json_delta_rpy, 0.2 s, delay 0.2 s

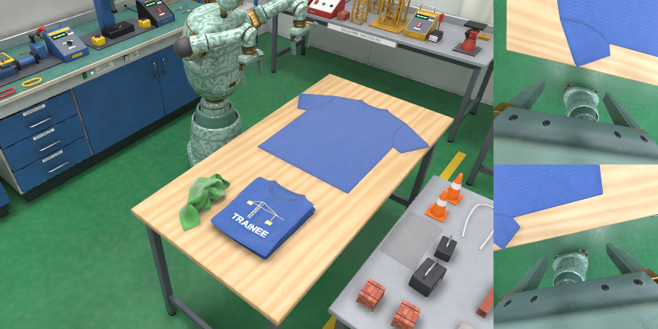R 479 -202 1065, 14 0 -99, 0 -100 -1, 110. L 475 200 1063, 13 0 -99, 0 -100 0, 110. Base. Camera 1625 -1569 2033, -50 58 -65, 76 65 -1

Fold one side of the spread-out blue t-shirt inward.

{"right": {"position": {"x": 0.4, "y": 0.6, "z": -17.7}}, "left": {"position": {"x": -0.1, "y": 0.4, "z": -17.3}}}
